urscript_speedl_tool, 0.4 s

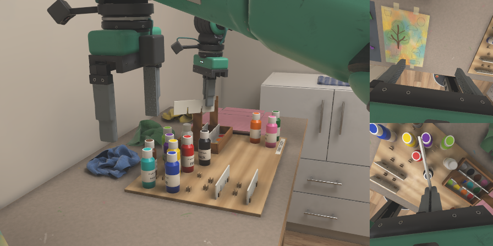R 60 236 948, -4 100 -2, -41 1 91, 2. L -74 143 480, 0 100 0, 37 0 93, 110. Base. Camera 1242, 0 30 95, 100 1 0

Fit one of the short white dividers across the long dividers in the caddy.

speedl(in_tool([-0.068, 0.086, -0.004, -0.04, 0.05, 0.70]), a=5) # right
rq_move(255) # right
speedl(in_tool([0.000, 0.000, 0.000, 0.00, 0.00, 0.00]), a=5) # left
rq_move(0) # left
set_base([0.000, 0.000, 0.000])
